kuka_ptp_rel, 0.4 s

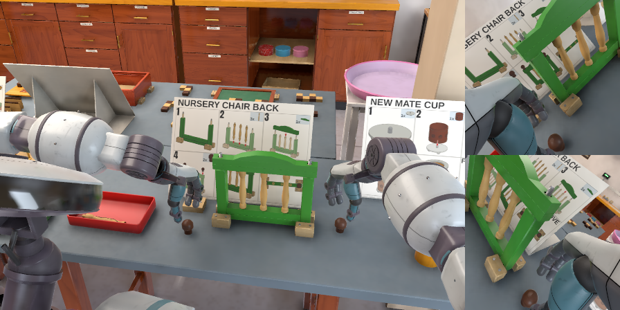R joints 124 66 -84 93 97 -57 -13, 814 -373 885, 0 0 -100, 78 63 0, 50, tips 21 23 153, 33 93 155, 9 93 155. L joints 136 40 -98 125 58 -78 84, 679 22 885, 0 0 -100, -99 11 0, 50, tips 21 -23 153, 34 -93 154, 9 -93 154. Torso joints 277. Camera -158 -426 1634, 80 29 -53, 33 -94 -2

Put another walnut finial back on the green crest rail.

R: PTP_REL {A1 -1.19, A2 0.03, A3 -3.29, A4 0.06, A5 -0.43, A6 4.46, A7 -0.68}
R: GRIP(22.5)
R: SET_thumb({thumb_x 0.1, thumb_y 13.1, thumb_z 0.0})
R: SET_index({index_x 0.0, index_y -13.9, index_z 0.0})
R: SET_middle({middle_x 0.0, middle_y -14.4, middle_z 0.0})
L: PTP_REL {A1 -3.07, A2 -0.29, A3 -2.23, A4 0.05, A5 -4.85, A6 1.36, A7 1.89}
L: GRIP(22.3)
L: SET_thumb({thumb_x 0.1, thumb_y -13.3, thumb_z 0.0})
L: SET_index({index_x 0.0, index_y 13.0, index_z 0.0})
L: SET_middle({middle_x 0.0, middle_y 13.6, middle_z 0.0})
SET_torso({t1 -2.3})
